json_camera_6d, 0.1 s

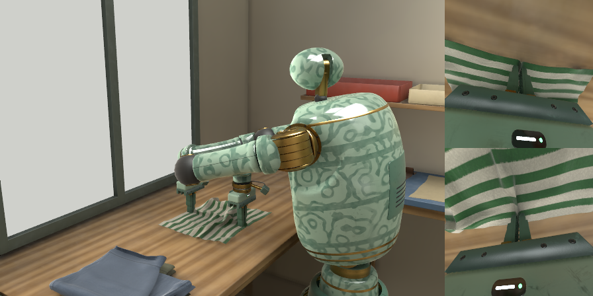R -120 232 1806, 0 97 25, -59 20 -78, 4. L 70 264 1677, 1 97 25, -58 21 -79, 5. Base. Camera 685, -1 -97 -25
{"right": {"position": [-0.120, 0.232, 1.806], "rotation": [0.810, 0.150, -0.567, -0.586, 0.202, -0.785], "gripper": 0.004}, "left": {"position": [0.070, 0.264, 1.677], "rotation": [0.814, 0.136, -0.564, -0.580, 0.209, -0.787], "gripper": 0.005}, "base": [0.000, 0.000, 0.000]}

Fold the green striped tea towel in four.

{"right": {"position": [-0.120, 0.237, 1.807], "rotation": [0.809, 0.147, -0.569, -0.588, 0.198, -0.785], "gripper": 0.006}, "left": {"position": [0.070, 0.268, 1.678], "rotation": [0.815, 0.133, -0.564, -0.580, 0.210, -0.787], "gripper": 0.007}, "base": [0.000, 0.000, 0.000]}
